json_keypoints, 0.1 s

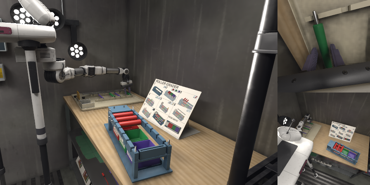R 924 249 34, 15 -1 -99, -99 4 -15, 33. Base. Camera 91 -1275 516, 52 81 -27, 85 -53 4
{"arm": {"points": [906.0, 249.8, 152.3, 950.0, 247.5, 37.5, 897.4, 249.5, 29.7]}, "base": [0.0, 0.0, 0.000]}

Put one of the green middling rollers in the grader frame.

{"arm": {"points": [905.9, 249.3, 148.5, 949.9, 247.0, 33.7, 897.3, 249.1, 25.9]}}
